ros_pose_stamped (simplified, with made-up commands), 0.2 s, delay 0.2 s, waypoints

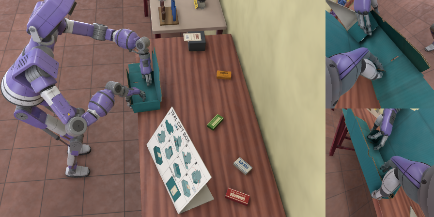R 508 -117 822, 17 -17 -97, 76 65 2, 81, tips 14 7 124, 21 104 125, 5 102 127, -9 86 121. L 569 104 810, 1 25 -97, -8 97 25, 27, tips 12 -44 123, 22 -55 124, 4 -117 121, -13 -107 121. Base. Camera 593 -1410 2399, 3 62 -79, 100 -8 -2
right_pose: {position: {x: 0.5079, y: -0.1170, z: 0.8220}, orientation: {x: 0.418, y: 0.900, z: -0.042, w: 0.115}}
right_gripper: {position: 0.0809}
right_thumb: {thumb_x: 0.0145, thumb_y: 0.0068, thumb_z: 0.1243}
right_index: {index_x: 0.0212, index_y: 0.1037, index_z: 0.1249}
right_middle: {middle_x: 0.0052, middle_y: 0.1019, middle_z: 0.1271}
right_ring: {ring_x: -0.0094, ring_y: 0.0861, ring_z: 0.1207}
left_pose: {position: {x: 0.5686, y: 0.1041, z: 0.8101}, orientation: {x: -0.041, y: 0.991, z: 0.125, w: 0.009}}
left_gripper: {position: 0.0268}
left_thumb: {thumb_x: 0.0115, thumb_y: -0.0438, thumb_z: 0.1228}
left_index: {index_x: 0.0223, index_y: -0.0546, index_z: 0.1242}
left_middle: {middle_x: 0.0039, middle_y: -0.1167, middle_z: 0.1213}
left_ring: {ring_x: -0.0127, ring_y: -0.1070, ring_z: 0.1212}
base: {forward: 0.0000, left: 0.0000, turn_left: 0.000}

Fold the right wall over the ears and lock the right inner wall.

right_pose: {position: {x: 0.5105, y: -0.1193, z: 0.8160}, orientation: {x: 0.436, y: 0.891, z: -0.056, w: 0.110}}
right_gripper: {position: 0.0609}
right_thumb: {thumb_x: 0.0160, thumb_y: 0.0203, thumb_z: 0.1231}
right_index: {index_x: 0.0212, index_y: 0.1041, index_z: 0.1248}
right_middle: {middle_x: 0.0052, middle_y: 0.1024, middle_z: 0.1268}
right_ring: {ring_x: -0.0138, ring_y: 0.0878, ring_z: 0.1218}
left_pose: {position: {x: 0.5662, y: 0.1088, z: 0.7993}, orientation: {x: -0.038, y: 0.989, z: 0.143, w: 0.001}}
left_gripper: {position: 0.0115}
left_thumb: {thumb_x: 0.0120, thumb_y: -0.0598, thumb_z: 0.1157}
left_index: {index_x: 0.0209, index_y: -0.0460, index_z: 0.1208}
left_middle: {middle_x: 0.0049, middle_y: -0.1057, middle_z: 0.1259}
left_ring: {ring_x: -0.0126, ring_y: -0.1072, ring_z: 0.1211}
base: {forward: 0.0007, left: 0.0001, turn_left: 0.000}
